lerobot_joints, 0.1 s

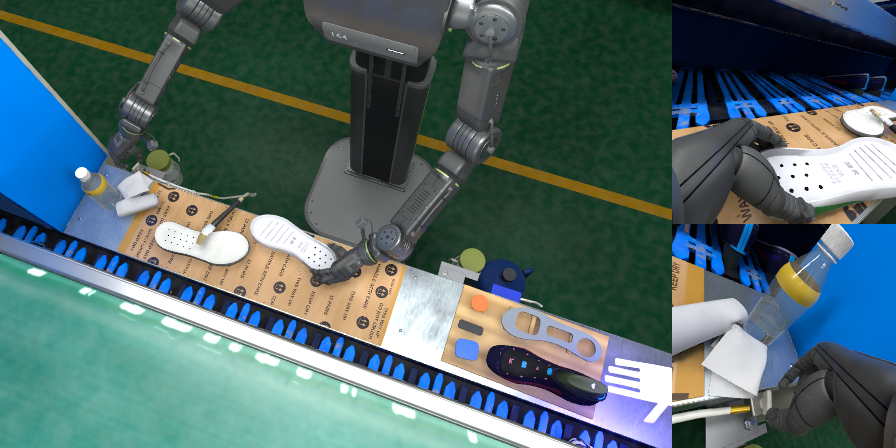R joints -13 46 2 71 21 -36 49, 369 -586 32, 0 0 -100, 70 -72 0, 14, tips 11 20 104, 12 57 105, 6 37 62, -8 34 55, -18 33 50. L joints 8 11 -29 66 80 -31 -18, 449 2 26, -14 -75 -64, -98 19 0, 66, tips 14 -1 105, 18 -78 106, 3 -80 105, -10 -80 102, -23 -78 90. Torso joints 854. Base. Camera 781 188 1252, -33 -14 -93, -34 94 -2
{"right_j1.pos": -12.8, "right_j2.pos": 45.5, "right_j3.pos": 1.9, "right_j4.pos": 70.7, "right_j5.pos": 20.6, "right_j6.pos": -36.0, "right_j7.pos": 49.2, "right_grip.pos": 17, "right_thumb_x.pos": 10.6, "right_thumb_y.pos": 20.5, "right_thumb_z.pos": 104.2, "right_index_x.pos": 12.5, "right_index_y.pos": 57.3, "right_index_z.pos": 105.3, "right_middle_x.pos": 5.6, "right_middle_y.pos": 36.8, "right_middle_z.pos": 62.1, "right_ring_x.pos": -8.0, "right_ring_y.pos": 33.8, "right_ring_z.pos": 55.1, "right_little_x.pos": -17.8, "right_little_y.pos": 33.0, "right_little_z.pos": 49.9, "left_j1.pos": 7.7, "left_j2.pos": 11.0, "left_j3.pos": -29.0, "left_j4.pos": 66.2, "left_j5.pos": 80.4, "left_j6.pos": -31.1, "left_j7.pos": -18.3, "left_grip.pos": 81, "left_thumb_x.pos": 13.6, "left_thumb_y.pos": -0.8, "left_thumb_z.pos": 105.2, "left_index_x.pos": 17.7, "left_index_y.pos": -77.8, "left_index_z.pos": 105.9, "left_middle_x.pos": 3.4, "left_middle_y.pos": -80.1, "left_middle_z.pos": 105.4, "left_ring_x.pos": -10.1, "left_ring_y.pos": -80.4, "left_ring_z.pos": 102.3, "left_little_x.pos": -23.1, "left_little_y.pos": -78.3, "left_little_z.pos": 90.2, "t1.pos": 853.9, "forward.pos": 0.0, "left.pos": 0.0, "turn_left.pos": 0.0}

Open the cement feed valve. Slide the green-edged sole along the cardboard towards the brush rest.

{"right_j1.pos": -16.7, "right_j2.pos": 48.1, "right_j3.pos": 4.7, "right_j4.pos": 77.5, "right_j5.pos": 22.2, "right_j6.pos": -40.3, "right_j7.pos": 50.5, "right_grip.pos": 16, "right_thumb_x.pos": 12.6, "right_thumb_y.pos": 21.5, "right_thumb_z.pos": 104.1, "right_index_x.pos": 12.1, "right_index_y.pos": 57.1, "right_index_z.pos": 105.2, "right_middle_x.pos": 5.6, "right_middle_y.pos": 36.7, "right_middle_z.pos": 61.5, "right_ring_x.pos": -8.0, "right_ring_y.pos": 33.8, "right_ring_z.pos": 55.2, "right_little_x.pos": -17.6, "right_little_y.pos": 33.0, "right_little_z.pos": 49.8, "left_j1.pos": 7.8, "left_j2.pos": 10.9, "left_j3.pos": -28.9, "left_j4.pos": 66.0, "left_j5.pos": 80.4, "left_j6.pos": -31.1, "left_j7.pos": -18.2, "left_grip.pos": 64, "left_thumb_x.pos": 11.6, "left_thumb_y.pos": -10.7, "left_thumb_z.pos": 105.2, "left_index_x.pos": 17.7, "left_index_y.pos": -74.2, "left_index_z.pos": 105.9, "left_middle_x.pos": 3.4, "left_middle_y.pos": -77.2, "left_middle_z.pos": 105.5, "left_ring_x.pos": -10.1, "left_ring_y.pos": -77.3, "left_ring_z.pos": 102.7, "left_little_x.pos": -23.6, "left_little_y.pos": -78.1, "left_little_z.pos": 90.2, "t1.pos": 853.8, "forward.pos": 0.0, "left.pos": 0.0, "turn_left.pos": 0.0}
